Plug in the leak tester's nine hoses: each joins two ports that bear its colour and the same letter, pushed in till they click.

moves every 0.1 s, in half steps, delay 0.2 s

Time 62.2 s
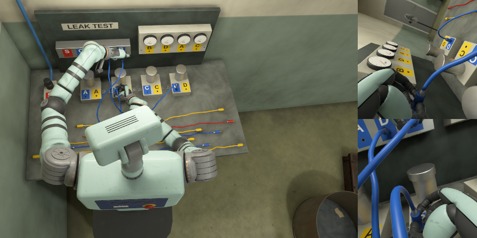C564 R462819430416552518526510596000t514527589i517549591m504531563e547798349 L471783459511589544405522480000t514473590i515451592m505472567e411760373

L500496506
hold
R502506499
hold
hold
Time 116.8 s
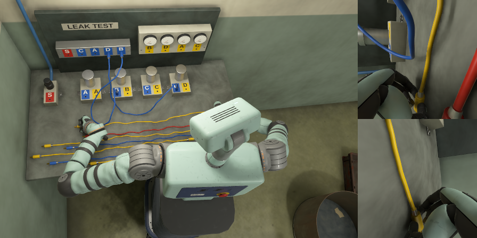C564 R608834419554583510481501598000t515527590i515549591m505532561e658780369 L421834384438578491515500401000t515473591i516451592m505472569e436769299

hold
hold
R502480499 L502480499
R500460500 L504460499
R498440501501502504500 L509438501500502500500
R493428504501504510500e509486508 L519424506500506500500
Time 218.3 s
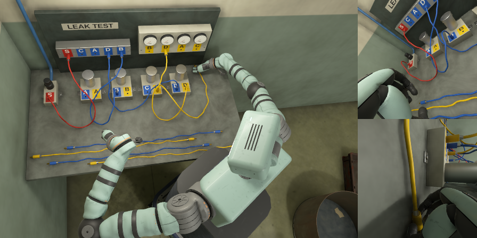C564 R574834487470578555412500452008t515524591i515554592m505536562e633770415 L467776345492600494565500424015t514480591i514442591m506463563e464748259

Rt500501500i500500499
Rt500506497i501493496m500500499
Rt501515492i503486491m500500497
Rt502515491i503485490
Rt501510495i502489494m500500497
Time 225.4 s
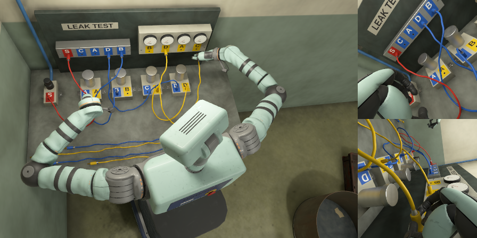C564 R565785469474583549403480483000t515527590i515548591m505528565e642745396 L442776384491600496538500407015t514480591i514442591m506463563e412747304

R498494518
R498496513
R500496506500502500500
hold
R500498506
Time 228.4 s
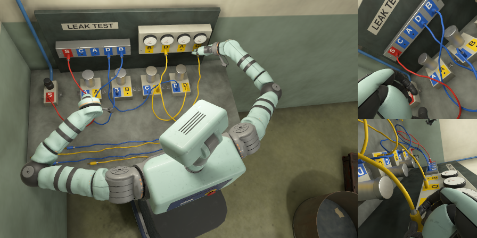C564 R564783474475584548403481483000t516527590i515548591m505528565e637746399 L442776384491600496538500407015t514480591i514442591m506463563e412747304

hold
hold
hold
R503496495497500499500
R504496486494498500500
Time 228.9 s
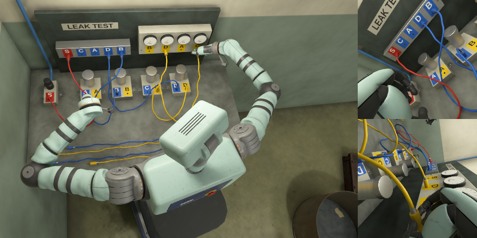C564 R564783475475584548403481483000t517527590i515548591m505528565e637746400 L442776383491600496538500407015t514480591i514442591m506463563e412747304

R503500478493498498500
R503504472493498498500
R505506471
R504508475
R501504485
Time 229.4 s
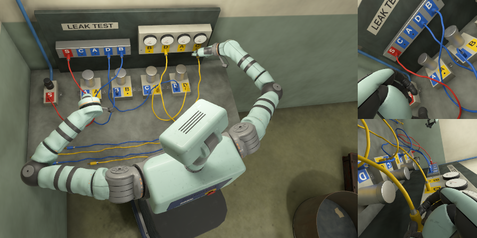C564 R564785470475586544403481483000t516527590i515548591m505528565e640745398 L442777384491600496538500407015t514480591i514442591m506463563e412747304

Re499496503
hold
hold
hold
R499488511497498499500
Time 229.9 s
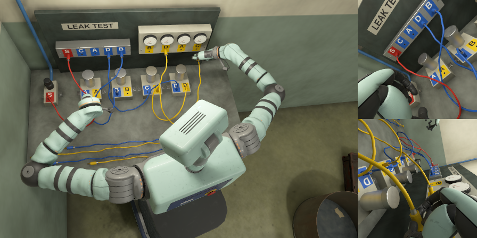C564 R565786468475587543403481483000t516527590i515548591m505528565e641745397 L442777384491600496538500407015t514480591i514442591m506463563e412747304

R499480523493498498500
R498484526
R497492522
R496496518
R498496513
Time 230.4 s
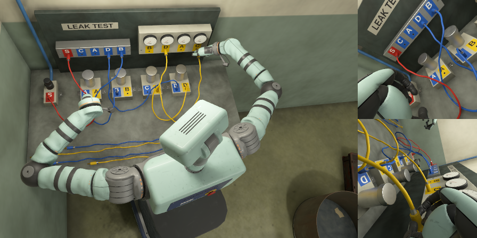C564 R564784473475588540403481482000t516527590i515548591m505528565e636745401 L442777384491600496538500407015t514480591i514442591m506463563e412747304

R500496506
hold
hold
hold
R502496493
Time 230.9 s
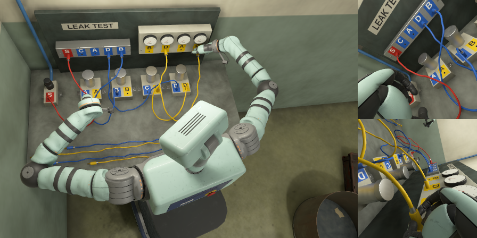C564 R564783475475588540403481482000t517527590i515548591m505528565e634745402 L442776383491600496538500407015t514480591i514442591m506463563e412747304

R503494484
R501496485
R499494492
R498494501
R498496507
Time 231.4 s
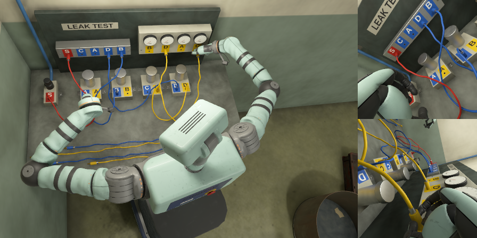C564 R564783473475588540403481483000t516527590i515548591m505528565e636745401 L442777384491600496538500407015t514480591i514442591m506463563e412747304

R499496509
R499496509
hold
R499496504
hold
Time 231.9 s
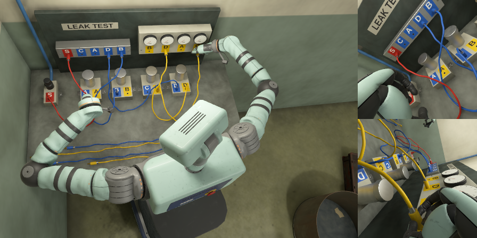C564 R564783475475588540403481482000t517527590i515548591m505528565e634745402 L442776383491600496538500407015t514480591i514442591m506463563e412747304

hold
hold
R504498492
R505500484
R504502486
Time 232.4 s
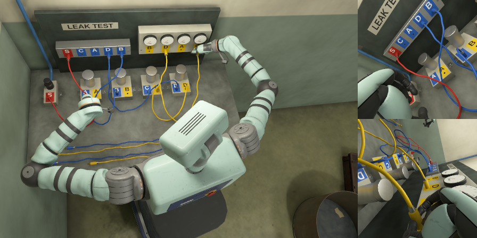C564 R563783475475588540403481482000t517527590i515548591m505528565e634745402 L442776383491600496538500407015t514480591i514442591m506463563e412747304

hold
R500496500
R498496507
R497496510
R497498510
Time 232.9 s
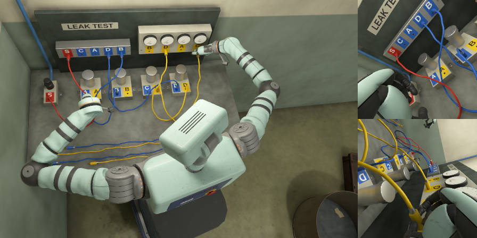C564 R564784474475588540403481482000t516527590i515548591m505528565e635745401 L442776384491600496538500407015t514480591i514442591m506463563e412747304

hold
hold
Rm500500504
Rm500500507
Rm500500508
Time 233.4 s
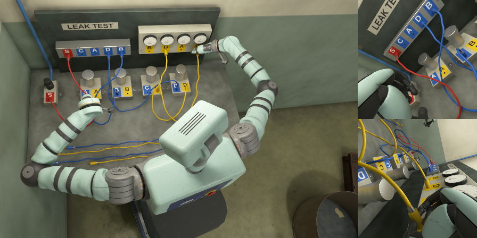C564 R564784475475588540403481482000t517527590i515548591m505528565e633746402 L442776383491600496538500407015t514480591i514442591m506463563e412747304

R503500495498500501500m500502509
R502504487
R497504478494498500500m499504504
R490500472491498499500e504488501
R480496471489498498500
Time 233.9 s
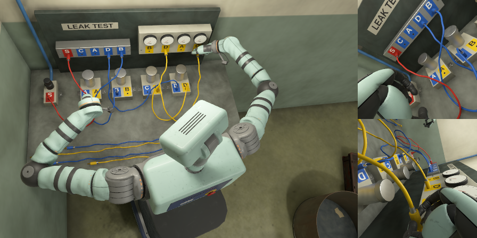C564 R564785473475588539403481482000t517527590i515549592m505527570e635746401 L442777384491600496538500407015t514480591i514442591m506463563e412747304

R475492475486498496500
R476492481487496498500
R483494487491498499500
R489496493496500499500
hold
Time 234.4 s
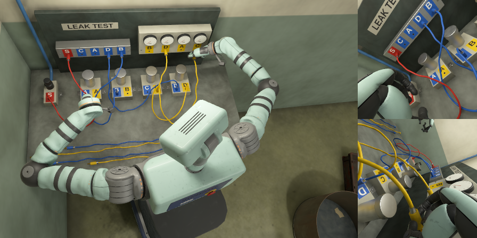C564 R558784467476593529404481482000t516528590i515549592m504528570e633743403 L442776384491600496538500407015t514480591i514442591m506463563e412747304

hold
hold
hold
hold
R512496504504498501500
R525494513511498501500
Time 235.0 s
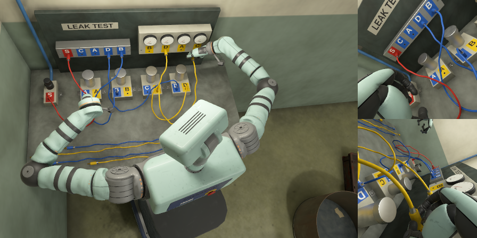C564 R557784467476593528403481483000t516528590i515549592m504528570e633743403 L442776384491600496538500407015t514480591i514442591m506463563e412747304

R534492518515500501500
R533492523517500501500
R522494522511500501500
R506494519
R497496516
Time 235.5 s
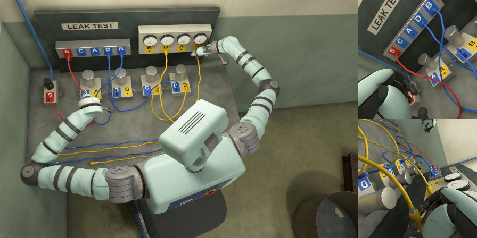C564 R564784471475590537404482480000t516528590i515549592m504528570e635744401 L442776384491600496538500407015t514480591i514442591m506463563e412747304

R494496513
R498496507
hold
hold
hold
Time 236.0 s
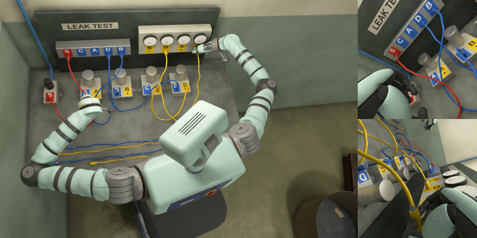C564 R564783475475589538404482479000t518528590i515549592m504529570e632745403 L442776383491600496538500407015t514480591i514442591m506463563e412747304

R503500495
R503500484
R501500485
R499496492
R498496501
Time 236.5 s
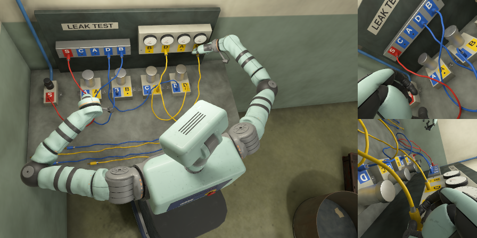C564 R564784474475589538404482480000t517528590i515549592m504529570e634745402 L442777384491600496538500407015t514480591i514442591m506463563e412747304

R497496505
R497496510
R497496510
R500498506
hold
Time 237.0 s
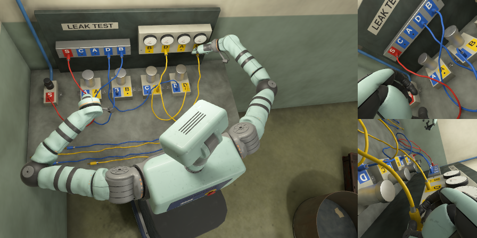C564 R563784475475589538404482479000t518528590i515549592m504529571e632745403 L442776383491600496538500407015t514480591i514442591m506463563e412747304

hold
hold
R503496495
R505496484
R504496486
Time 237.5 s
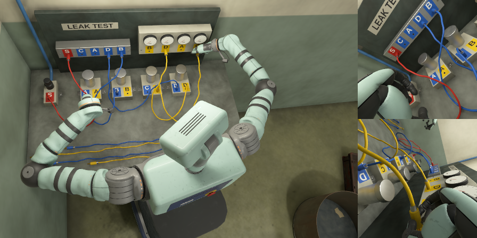C564 R563783475475589538404482479000t518528590i515549592m504529571e632745403 L442776383491600496538500407015t514480591i514442591m506463563e412747304

R504492492
R500492500
R498494507
R497496510
R499498509
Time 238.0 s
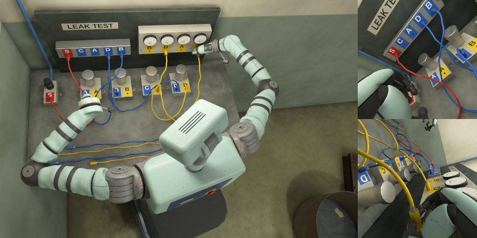C564 R564783474475589538404482480000t518528590i515549592m504529571e634745402 L442776384491600496538500407015t514480591i514442591m506463563e412747304

R500498506
hold
hold
R502498499504500501500
R503498495508498499500
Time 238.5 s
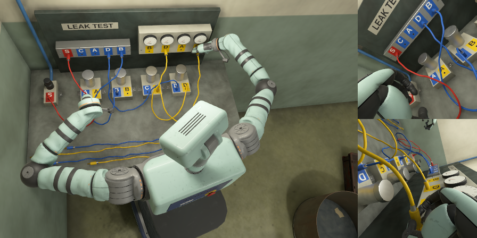C564 R564783475475589538404482479000t518528590i515549592m504529571e632745403 L442776383491600496538500407015t514480591i514442591m506463563e412747304

R503498490508496499500
R504496486508496499500e516494490
R504496480510496499500
R503500478510496499500
R502508476506498500500
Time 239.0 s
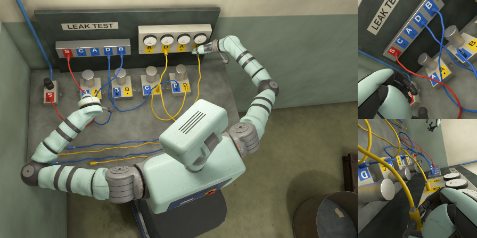C564 R564783474475587543404484476000t518528590i515549592m504529571e635745401 L442777384491600496538500407015t514480591i514442591m506463563e412747304

R502514474
R501508483
hold
hold
hold
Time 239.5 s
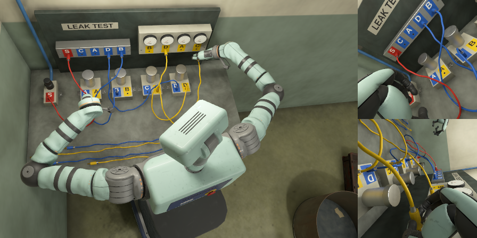C564 R565785469474584547404485474000t518528590i515549592m504529571e640745398 L442776384491600496538500407015t514480591i514442591m506463563e412747304

hold
R497488510497498499500
R495480523495498497500
R494484525
R494492521497500499500
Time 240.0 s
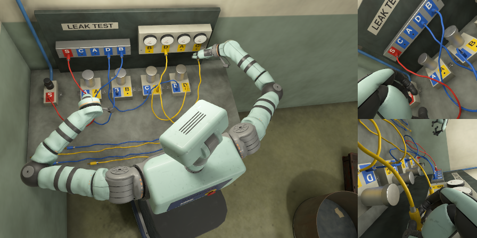C564 R564784470474585546405486473000t518528590i515549592m504529571e639745399 L442776383491600496538500407015t514480591i514442591m506463563e412747304

R497496516
R500496513
R500494506
hold
Rm501498495
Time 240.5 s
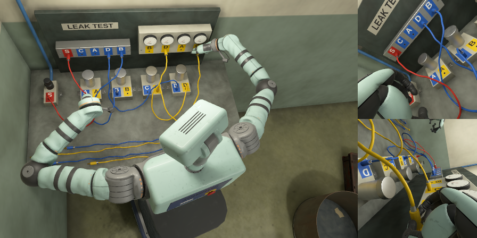C564 R563783476475586544405486473000t518528590i515549592m504530571e633745402 L442776384491600496538500407015t514480591i514442591m506463563e412747304

Rm502498492
Rm503497489
R501496502504498499500m501499496
R501498504512496498500m499500502
R502498506516494497500m498501505
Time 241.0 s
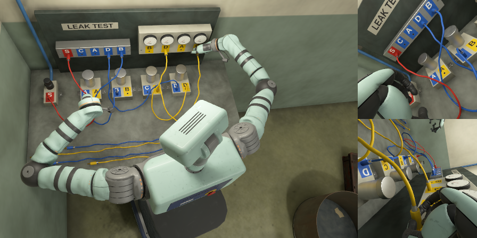C564 R563783476475586545405487473000t518528590i515549592m506527562e632745403 L442776384491600496538500407015t514480591i514442591m506463563e412747304

R499498511511490494500
R498498511504490494500
hold
hold
hold
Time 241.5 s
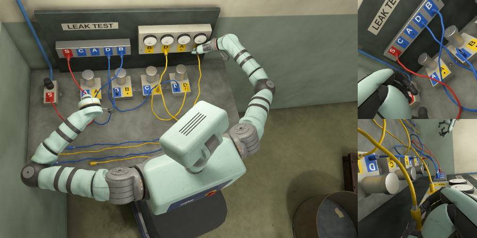C564 R563783477475583550406492466000t519528589i515549592m504528566e631746403 L442776383491600496538500407015t514480591i514442591m506463563e412747304

R501494502
hold
R501496502t498506498i501494497
R501496497496500501500t499501499i500498499
R503496490494502502500t500499500i500501500
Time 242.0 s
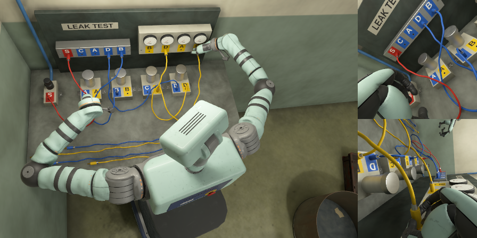C564 R563783478475583550406492466000t519528589i515549592m504528566e631746403 L442776383491600496538500407015t514480591i514442591m506463563e412747304

R504496480494512506500t500499500i500501500
R507496470495520510500t500498500i500502500
R507494466496522512500t500498500e542492473
R506494468496520514500t499497500i499504499m500502499e535490478
R502496482497512510500t499498500e517498488
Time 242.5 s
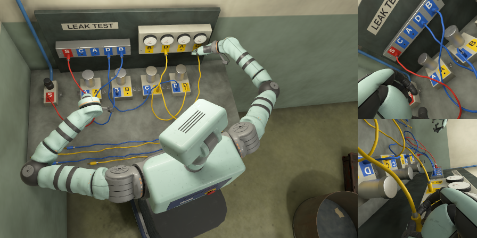C564 R564783474475584548404486476002t518525590i515552592m504528566e636746400 L442777384491600496538500407015t514480591i514442591m506463563e412747304

R500500494t498500501m501505498
Rt498501500i500501500m501505498
Rt498501500m500504500
Rt498501500i500499500m500504498
R501496497t499505500i501495500
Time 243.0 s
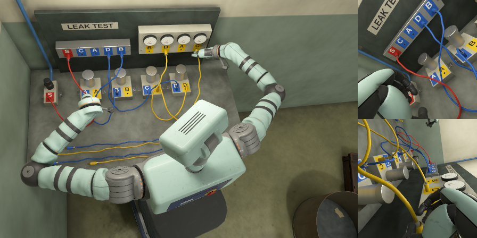C564 R564783471475584549403480484008t516524590i515555591m505534564e641744397 L442777384491600496538500407015t514480591i514442591m506463563e412747304

R499496498
R497496499497500499500i501495500
Ri500495500
R500496500500500500500i500495500
R499496498t499496500i500495500
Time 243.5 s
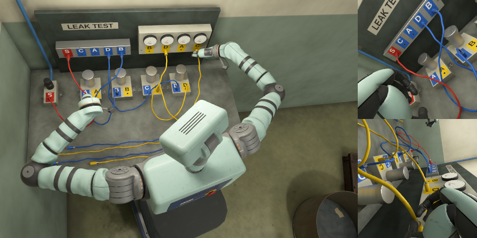C564 R564783471475584548403480484002t515528590i516549592m505536562e640744397 L442776384491600496538500407015t514480591i514442591m506463563e412747304

Ri501495500
Rt500503499i500497498
Rt501510496i501494495m500500498
Rt502515493i502490492m500500497
hold
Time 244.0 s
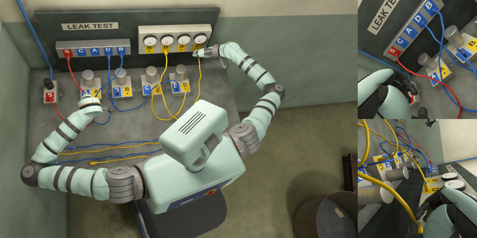C564 R564783471475584548403480484001t514527590i516545592m505536562e640744397 L442777384491600496538500407015t514480591i514442591m506463563e412747304

Rt502514493i503488492m500500497
R500492500
R501490504m500500497
R500494513
R499500523
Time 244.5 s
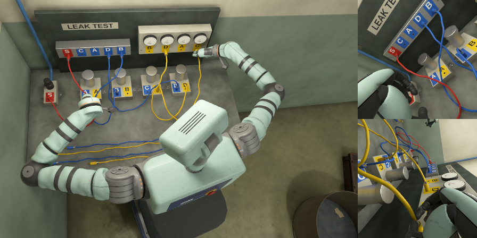C564 R564783471475584548403480484000t515528590i516545591m505537557e640744398 L442776383491600496538500407015t514480591i514442591m506463563e412747304

R500502530m500500498
R499504534
hold
R503498522t500513495i502489494m500501498
R503496514
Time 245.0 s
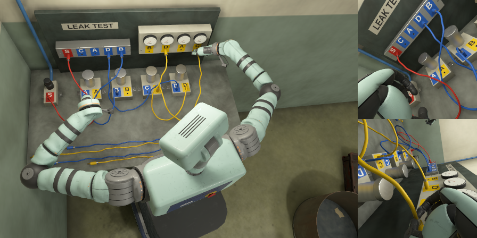C564 R564783473475584548403480483000t516529588i516545590m505537555e636746400 L442776382491600497538500407015t514480591i514442591m506463563e412747304

R502496506
R502494499
R501492497
R501492496
hold
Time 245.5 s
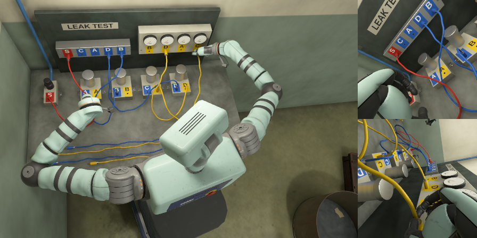C564 R564783473475584548403480484000t516530589i516546591m505538553e638745399 L442777384491600496538500407015t514480591i514442591m506463563e412747304

R499494498
hold
hold
hold
hold
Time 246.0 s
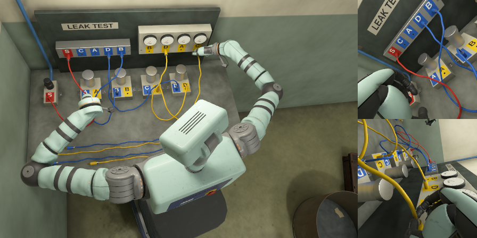C564 R564783473475584548403480484000t516530590i516546592m505538553e639745399 L442776384491600496538500407015t514480591i514442591m506463563e412747304

hold
R501494496t500511495i502489493
R500492494t499504498i500497497m500499503
R504480488t499494500i499508499m500499507 L498502494501500502500
R509466478t499490502i499512500m500499505 L497508491499500503500
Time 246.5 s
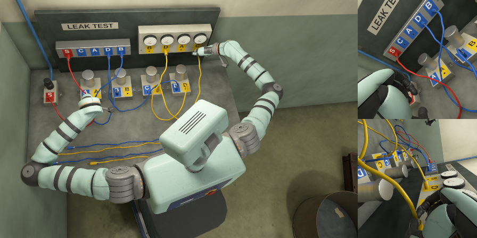C564 R564783473475584548403480484000t516530590i516546592m505538553e639745398 L442777384491600496538500407015t514480591i514442591m506463563e412747304

R514460455t499490501i499512500m500500503 L497512486497500505500
R521462436500504500500t499494500i499507500m500500504 L497516484497500505500
R529476425501512497500i499502500e557442451 L495520485498500507500
R536496418501520496500 L494524483497500510500
R538514424498528494500 L494530481497500510500
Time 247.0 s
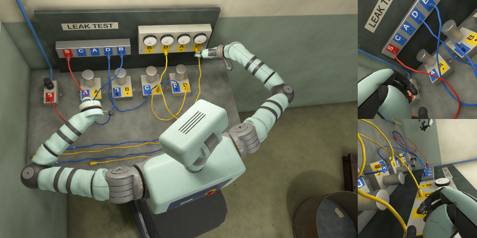C564 R569775460478584550402481488015t514520590i514559591m505536561e650734390 L441781381486599495538500407015t514480591i514442591m506463563e412749302

R539524434497534492500 L492532477497502510500
R536528439500534494500 L492536475496502512500
R535530442500534494500 L490538476494500513500
R536532445500536494500 L492540475496500512500
R537532454502536493500 L491540473496500514500
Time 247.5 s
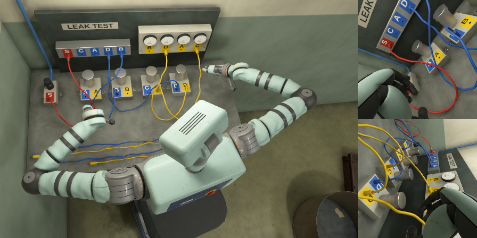C564 R579781444497585553402487515015t514520590i514558592m505536562e658721379 L439790376477597491537500407015t514480591i514442591m506463563e412752298

R535534461502536493500 L491540473494500515500
R535536465500536494500 L492540475494500513500
R533538472500536494500 L492540475496502512500
R532540476502536493500 L491540473496502512500
R533542480502536493500 L491540473496500512500
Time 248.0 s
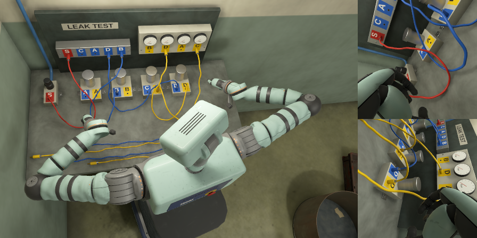C564 R590791433520584551412493547015t514520590i514558592m505536562e661721373 L436801369465593487537500407015t514480591i514442591m506463563e413757294

R533546485500536494500 L491538473496500514500
R531548492499536492500 L492536477496500512500
R531550498501536491500 L493534479495500510500
R530554502501536491500 L493528479495500510500
R529554505502534493500 L494524483497500510500
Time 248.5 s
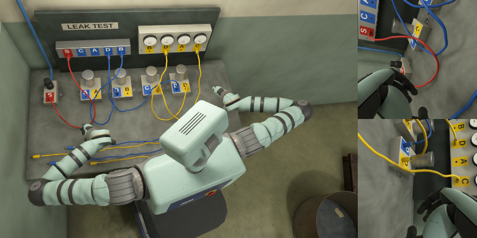C564 R600806429543581540435498576015t514520590i514558592m505536562e662740374 L433814362454587482536500407015t514480591i514442591m506463563e416763289

R525548504502532493500 L495520485498500507500
R522540503500528494500e482552504 L496516487497500505500
R518530502501520496500e486534503 L497512491499500504500
R511518501501514497500 L499508492499500504500
R506508498
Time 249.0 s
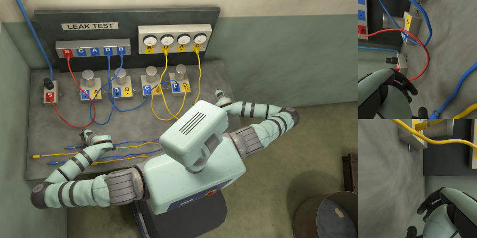C564 R607818430556578527457500590015t514520590i514558592m505536562e658754374 L431819359449584480536500407015t514480591i514442591m506463563e417765288

R503500497499502498500
hold
hold
B499500499
B493503495
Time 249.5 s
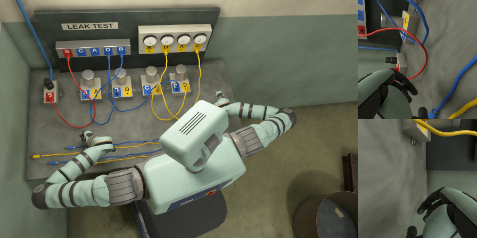C564 R608820430558578524461501592015t514520590i514558592m505536562e657758374 L431820358448583480536500407015t514480591i514442591m506463563e417766287

B480507486
L499496492 B467512476
B456516469
R499490485 B449519464
B446521462
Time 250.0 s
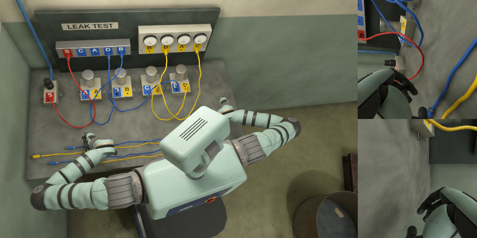C564 R615821417560578521466501594015t514520590i514558592m505536562e660757360 L434820354447583482531500405015t514480591i514442591m506463563e417766284

B448520463
B454517467
B463513474
B476509482
B489504492
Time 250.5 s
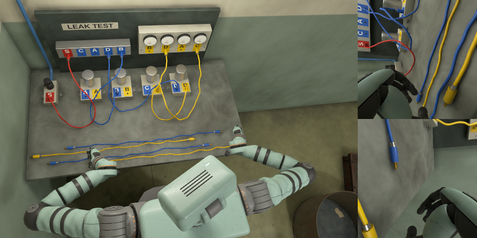C564 R629819372562577513479500598015t514520590i514558592m505536562e666758309 L441820336445583491517501401015t514480591i514442591m506463563e414766270

hold
hold
hold
hold
hold
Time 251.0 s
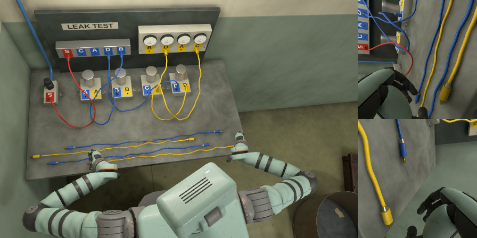C564 R630820370562578511481501598015t514520590i514558592m505536562e666758304 L442820336445583491516500401015t514480591i514442591m506463563e414766269

R499506490 L502508493
R500522494 L503522497
R503534495501502502500 L504534501
R502540493 L506540500500502500500
R500536494 L506536498
